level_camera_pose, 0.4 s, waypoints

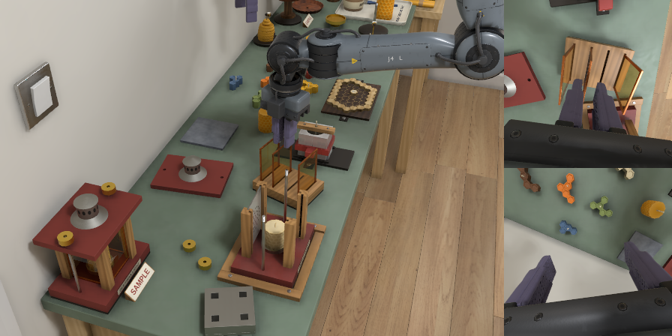R -19 605 1498, 0 100 0, 29 0 -96, 94. L 67 731 1073, 0 100 0, 81 0 -59, 18. Base. Camera 869, 0 60 80, 100 0 0
R495651624500600500529500404094 L517683518500600500581500441018 B500500500

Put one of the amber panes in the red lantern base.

L517689518
